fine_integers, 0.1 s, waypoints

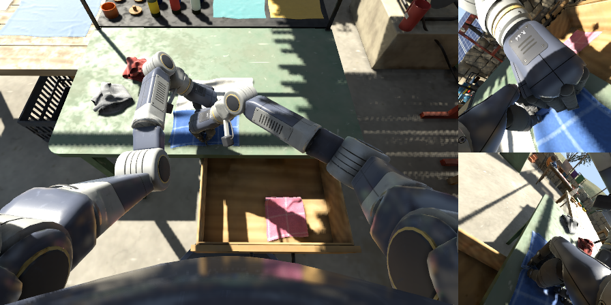R 470 84 817, 7 0 -100, 5 100 0, 0, tips 14 36 125, 22 50 126, 1 50 126, -12 48 121, -28 49 110. L 564 77 818, 7 0 -100, 6 100 0, 0, tips 15 -40 125, 21 -53 127, 5 -54 126, -13 -48 122, -27 -49 109. Base. Head 0 64. Camera 94 0 1480, 44 0 -90, 0 -100 0
47043,8405,81713,839,30697,14,0,1412,3623,12464,2151,5021,12564,141,5008,12613,-1222,4778,12143,-2772,4938,10956,56429,7740,81757,848,30675,-24,0,1504,-4005,12506,2118,-5332,12651,476,-5371,12624,-1293,-4759,12180,-2706,-4891,10870,0,0,0,2,11182

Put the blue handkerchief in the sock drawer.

46805,8339,84376,831,30723,-18,92,1942,7301,10665,1856,2940,11564,539,3712,12006,-1211,4733,12125,-2759,4987,10953,56239,7850,84253,855,30705,22,0,2021,-7815,10520,1894,-2955,11527,507,-4200,12038,-1287,-4757,12169,-2708,-4936,10918,-1,72,3,2,11025
